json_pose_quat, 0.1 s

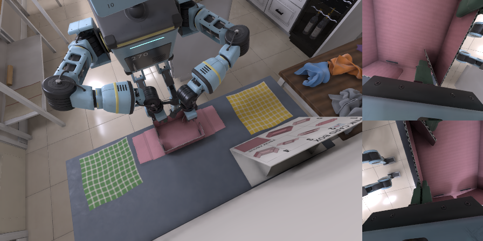R 448 -59 42, 7 13 -99, 100 0 7, 2. L 491 60 36, 0 0 -100, -100 0 0, 0. Base. Camera 870 -93 819, -44 13 -89, 39 92 -6
{"right": {"position": [0.448, -0.059, 0.042], "rotation": [0.023, -0.703, -0.707, -0.070], "gripper": 0.002}, "left": {"position": [0.491, 0.060, 0.036], "rotation": [0.002, -0.708, 0.706, 0.002], "gripper": 0.000}, "base": [0.000, 0.000, 0.000]}

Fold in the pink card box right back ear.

{"right": {"position": [0.447, -0.058, 0.038], "rotation": [0.027, -0.703, -0.707, -0.071], "gripper": 0.000}, "left": {"position": [0.499, 0.081, 0.051]}}
